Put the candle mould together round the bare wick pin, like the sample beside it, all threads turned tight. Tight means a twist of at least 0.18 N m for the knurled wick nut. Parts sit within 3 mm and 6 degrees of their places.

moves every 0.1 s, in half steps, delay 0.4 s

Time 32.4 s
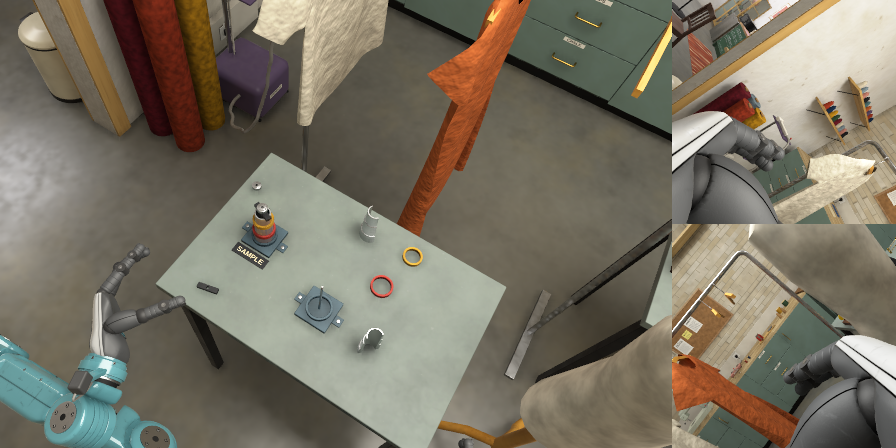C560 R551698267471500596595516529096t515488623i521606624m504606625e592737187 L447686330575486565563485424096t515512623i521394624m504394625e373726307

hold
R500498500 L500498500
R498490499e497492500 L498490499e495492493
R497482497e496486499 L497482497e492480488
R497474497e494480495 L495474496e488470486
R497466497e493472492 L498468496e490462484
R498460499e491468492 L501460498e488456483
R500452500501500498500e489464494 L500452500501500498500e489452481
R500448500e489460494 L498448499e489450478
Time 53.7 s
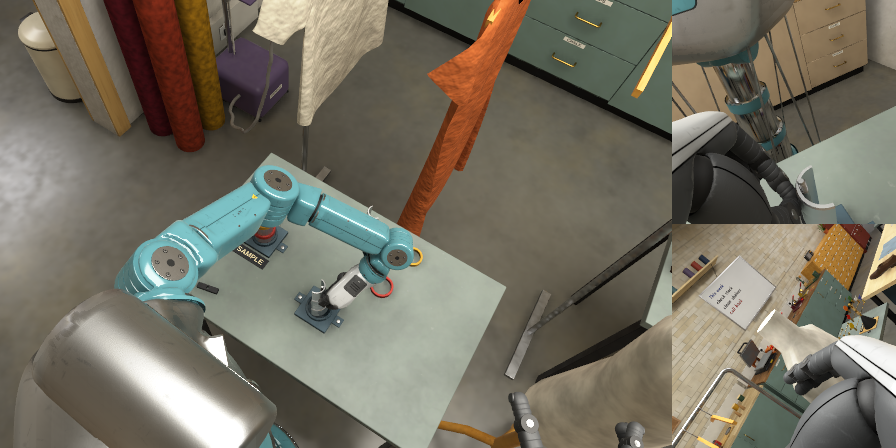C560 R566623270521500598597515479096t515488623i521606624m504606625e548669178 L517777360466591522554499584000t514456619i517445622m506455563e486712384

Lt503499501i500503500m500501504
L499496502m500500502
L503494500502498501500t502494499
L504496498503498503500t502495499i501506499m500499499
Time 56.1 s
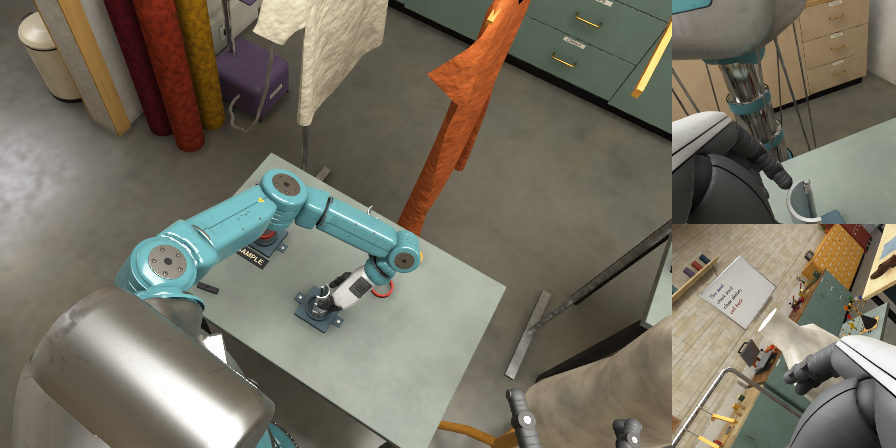C560 R566623270521500598597515479096t515488623i521606624m504606625e548669179 L517776360460588526553499585023t515479625i515427625m506456574e489712382

L491502505498502499500
L491500505498502499500
L491500505498502499500
L491502505498502499500
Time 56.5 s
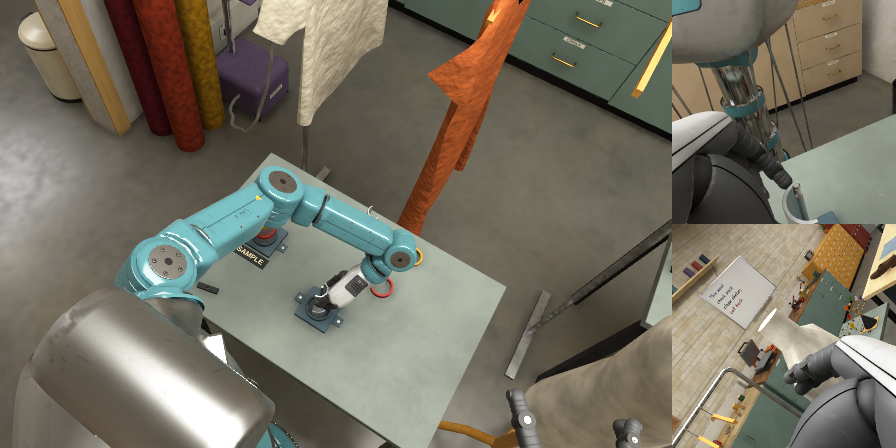C560 R566623270521500598597515479096t515488623i521606624m504606625e548669179 L516776361461588526555500583023t515480625i515427625m506456575e488711384

L493502505
L496500502
hold
hold
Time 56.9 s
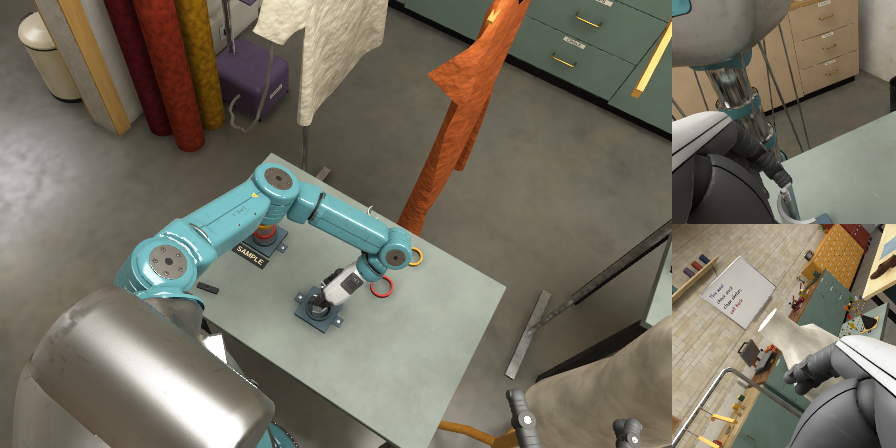C560 R566623270521500598597515479096t515488623i521606624m504606625e548669179 L514776362462589525556500583023t515480625i515426625m506456575e486711385

L503500500
L505500497500498500500t501506500i500495500
L505502497500496500500t501507499i500494500
L504504498500494500500t501506500
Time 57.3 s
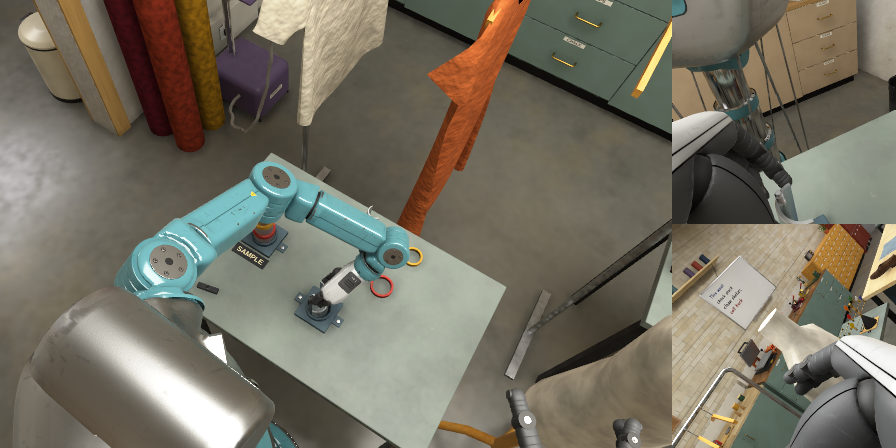C560 R566623270521500598597515479096t515488623i521606624m504606625e548669179 L513776363462589525556500583024t515480625i515426625m506456575e485711385

L504504498500494500500t500502500
L503504500501494498500
L503506500
L502506501500496500500
